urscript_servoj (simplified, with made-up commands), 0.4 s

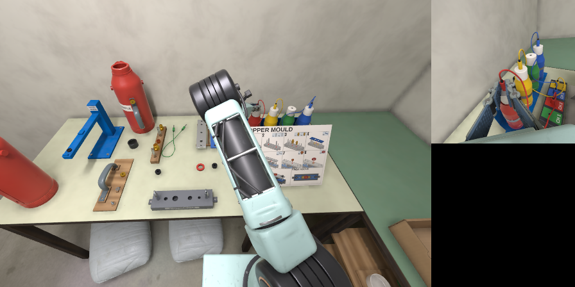R joints -27 60 -25 82 -84 36 136, 778 -77 234, 65 -65 -40, -71 -70 0, 13. Torso joints 426. Base. Head 0 47. Camera -1 135 782, 68 0 -73, 0 -100 0
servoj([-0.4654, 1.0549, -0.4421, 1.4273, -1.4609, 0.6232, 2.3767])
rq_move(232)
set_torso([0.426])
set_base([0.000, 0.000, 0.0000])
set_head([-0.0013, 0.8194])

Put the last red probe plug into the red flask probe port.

servoj([-0.4651, 1.0510, -0.4453, 1.4282, -1.4666, 0.6175, 2.3818])
rq_move(255)
set_base([0.000, 0.000, 0.0002])
